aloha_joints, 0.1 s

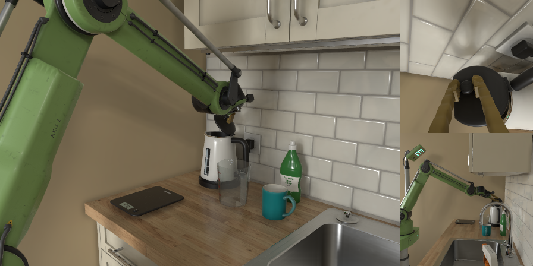R joints -8 28 116 55 41 -3, 959 272 291, 67 64 -39, 11 -59 -80, 21. Torso joints 241. Camera -2 -562 470, 68 71 -19, 72 -70 0
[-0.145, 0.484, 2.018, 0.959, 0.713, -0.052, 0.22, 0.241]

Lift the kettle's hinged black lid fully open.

[-0.110, 0.507, 2.061, 1.132, 0.742, -0.062, 0.01, 0.241]
